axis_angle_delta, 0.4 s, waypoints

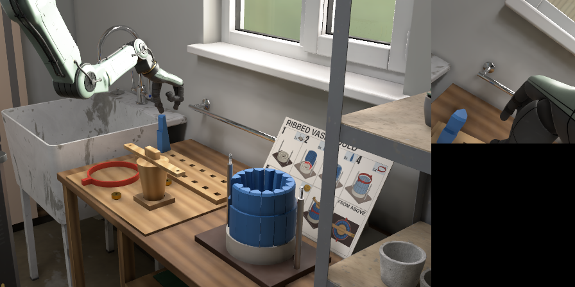R 756 129 225, 8 3 -100, 93 -36 6, 22, tips 19 28 148, 20 85 150, 8 52 89, -13 48 79. Camera -701 -1155 814, 75 56 -35, 59 -80 0

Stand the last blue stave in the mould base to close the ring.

position: 3.8 6.3 -2.0; rotation: 0.26 -0.07 0.96 6.4; gripper: 2.1; thumb: 0.0 0.0 0.0; index: 0.0 0.0 0.0; middle: 0.0 0.0 0.0; ring: 0.0 0.0 0.0
